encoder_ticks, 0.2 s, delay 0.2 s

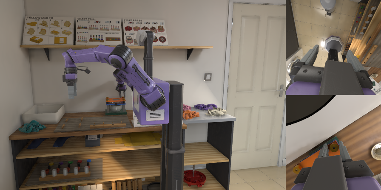R joints 126 53 -80 53 60 -65 34, 140 -888 1012, -14 -31 -94, -93 38 1, 37. L joints 145 19 51 84 -5 -104 77, 499 97 1207, 0 0 -100, 0 -100 0, 94. Torso joints 781. Base. Camera 323 1322 1417, -17 -97 -17, -98 18 0
3479,2653,1135,2653,2729,1313,2433,37,3701,2264,2626,3005,1989,867,2922,94,781,0,0,2048

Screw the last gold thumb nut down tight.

3585,2652,1120,2706,2726,1375,2122,37,3701,2263,2626,3004,1989,867,2922,94,781,0,0,2048
